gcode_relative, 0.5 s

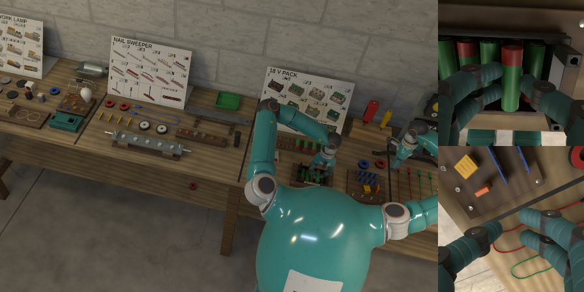R 424 -300 166, 0 0 -100, 91 -41 0, 15, tips 0 -17 145, 12 16 147, -12 16 147. L 386 -9 47, -1 0 -100, -1 -100 0, 13, tips 0 15 145, 12 -15 146, -12 -15 147. Base. Camera -785 262 1485, 64 11 -76, 23 -97 6

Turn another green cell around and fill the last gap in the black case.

T2 G91 G1 X0.0 Y0.0 Z0.0 A0.0 B0.0 C0.0 S22.7
T2 M100 (thumb) 0.0 9.5 2.1
T2 M100 (index) 0.0 -8.5 2.0
T2 M100 (middle) 0.0 -10.1 1.7
